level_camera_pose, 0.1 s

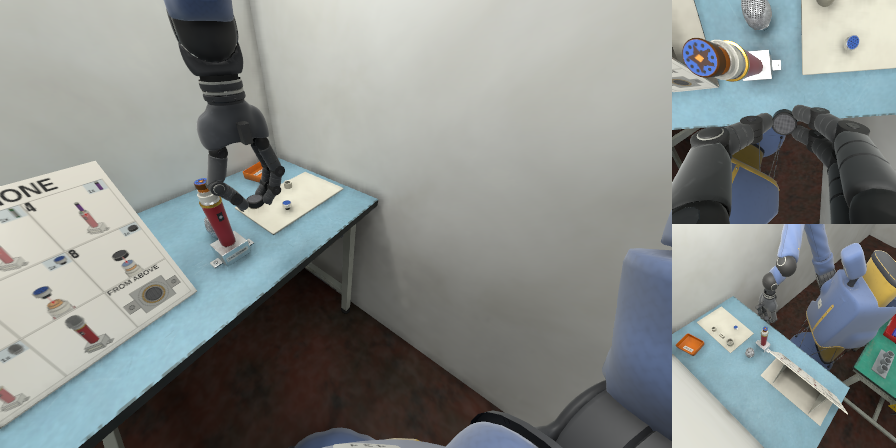R -170 255 389, 0 100 0, 74 0 68, 24, tips 0 -26 176, 15 20 178, -15 22 178. Base. Camera 1195, 0 65 76, 100 0 0
R457564347500600500574500568024t500500500i500500500m500500500 B500500500

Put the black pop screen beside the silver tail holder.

R457577347500600501574500567009t500508498i500493498m500494498
